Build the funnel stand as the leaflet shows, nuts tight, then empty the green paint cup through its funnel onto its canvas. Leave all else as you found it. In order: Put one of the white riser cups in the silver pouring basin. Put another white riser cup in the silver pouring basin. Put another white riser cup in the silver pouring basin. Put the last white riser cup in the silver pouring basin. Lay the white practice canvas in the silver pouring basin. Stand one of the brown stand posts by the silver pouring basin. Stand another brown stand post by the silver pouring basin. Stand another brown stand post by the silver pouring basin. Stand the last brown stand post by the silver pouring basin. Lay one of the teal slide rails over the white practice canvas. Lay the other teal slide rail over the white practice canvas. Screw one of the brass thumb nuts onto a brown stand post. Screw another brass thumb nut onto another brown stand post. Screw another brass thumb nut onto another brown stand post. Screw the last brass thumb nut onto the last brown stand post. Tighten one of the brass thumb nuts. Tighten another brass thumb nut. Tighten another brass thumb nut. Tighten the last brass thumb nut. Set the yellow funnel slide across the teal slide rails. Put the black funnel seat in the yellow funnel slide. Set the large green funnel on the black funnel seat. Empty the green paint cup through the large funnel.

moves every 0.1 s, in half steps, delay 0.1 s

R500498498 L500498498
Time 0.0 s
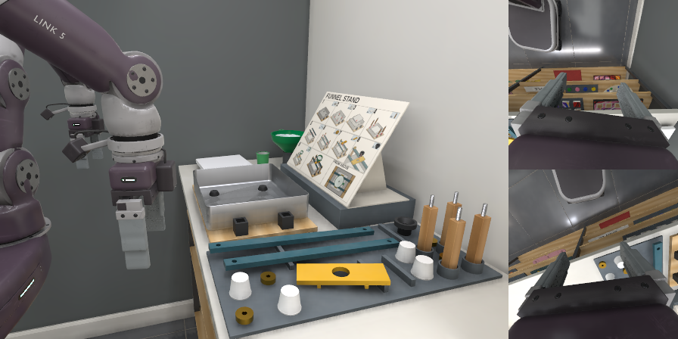C517 R462564356499600499492501600094e419472313 L383566473500600499492501600094e386472414

R500496498 L500494498
R500486498e500486500 L500484498e500488502
R500472498e500472502 L500472498e500472502
R500460498e500460502 L500460498e500460502
R500450498e498456498 L500450498e500456498
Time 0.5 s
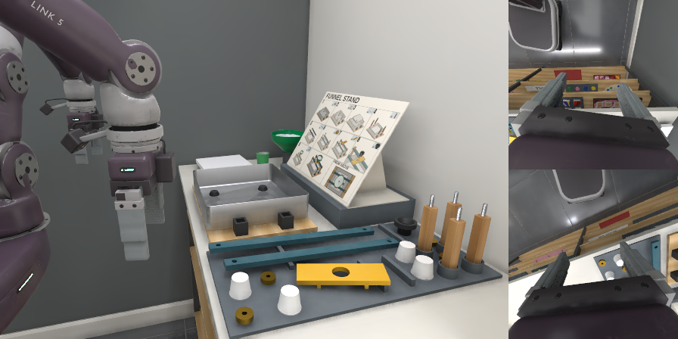C517 R462560356499600499492501600094e418469313 L383561473500600499492501600094e386469414

R500446498e498456498 L500446498e500454498
R500450498e498456498 L500448498e500456498
R500456498e500456500 L500454498e500458500
R500458498e500458500 L500456498e500458502
R500456498e500458500 L500456498e500458502
